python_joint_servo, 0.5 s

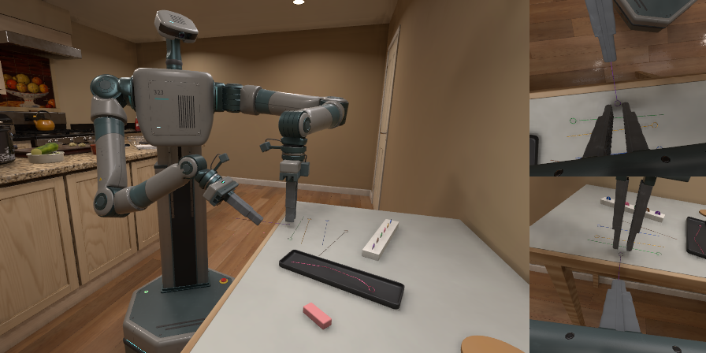R joints 26 0 -54 107 -160 66 4, 535 240 5, 42 71 -57, 86 -51 0, 0. L joints 79 53 -90 104 -98 84 -70, 585 325 29, 0 0 -100, -86 51 0, 17. Torso joints 729. Camera 1265 58 304, -94 26 -22, 26 97 2
right.servo_j([0.454, -0.008, -0.936, 1.862, -2.793, 1.145, 0.069])
right.gripper.move(0.000)
left.servo_j([1.387, 0.930, -1.567, 1.817, -1.717, 1.458, -1.214])
left.gripper.move(0.017)
torso.move(0.729)

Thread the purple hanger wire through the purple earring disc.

left.servo_j([1.371, 0.939, -1.549, 1.770, -1.649, 1.437, -1.281])
